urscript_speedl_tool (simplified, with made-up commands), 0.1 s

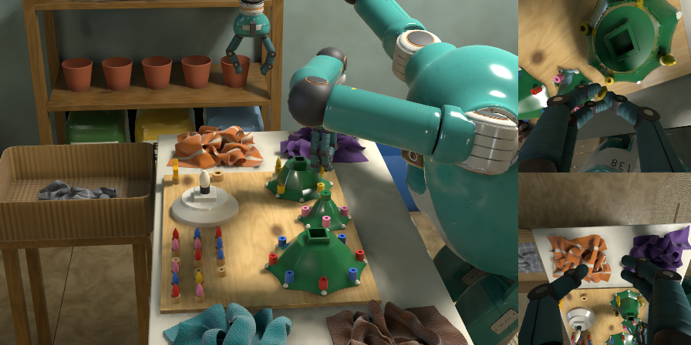R -13 750 1993, 0 100 0, 99 0 10, 47, tips 0 -32 145, 12 32 147, -12 31 147. L 158 864 1671, -3 97 -24, 45 23 86, 0, tips 0 7 144, 12 -13 148, -12 0 143. Base. Camera 1714, 0 47 88, 100 -1 0

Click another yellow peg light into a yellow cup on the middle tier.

right: speedl(in_tool([0.000, 0.000, 0.000, 0.00, 0.00, 0.00]), a=5)
right: rq_move(160)
right: set_thumb([0.000, 0.000, 0.000])
right: set_index([0.000, 0.000, 0.000])
right: set_middle([0.000, 0.000, 0.000])
left: speedl(in_tool([0.008, 0.021, 0.035, 0.00, 0.00, 0.00]), a=5)
left: rq_move(255)
left: set_thumb([0.000, 0.000, 0.000])
left: set_index([0.000, 0.000, 0.000])
left: set_middle([0.000, 0.000, 0.000])
set_base([0.000, 0.000, 0.00])
